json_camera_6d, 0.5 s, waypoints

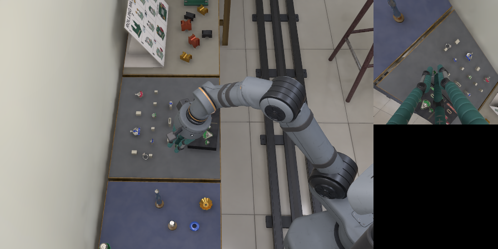R -38 68 1478, -33 48 81, -94 -21 -26, 17. Base. Camera 1345, -3 -54 -84
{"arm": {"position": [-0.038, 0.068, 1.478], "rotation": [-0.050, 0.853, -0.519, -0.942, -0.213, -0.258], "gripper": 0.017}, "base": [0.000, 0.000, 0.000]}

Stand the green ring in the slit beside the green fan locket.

{"arm": {"position": [0.003, 0.037, 1.500], "rotation": [-0.096, 0.846, -0.524, -0.672, -0.443, -0.593], "gripper": 0.008}, "base": [0.000, 0.000, 0.000]}
